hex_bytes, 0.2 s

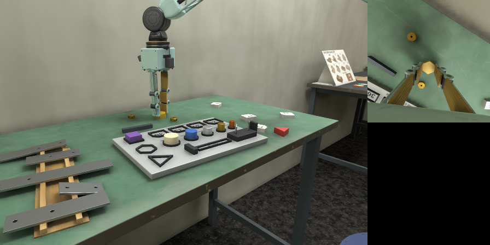R -96 269 1008, 0 100 0, 50 0 87, 41. Base. Camera 1153, 0 31 95, 100 0 0

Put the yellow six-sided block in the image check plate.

7E17C77498007FD7F0D63800800800
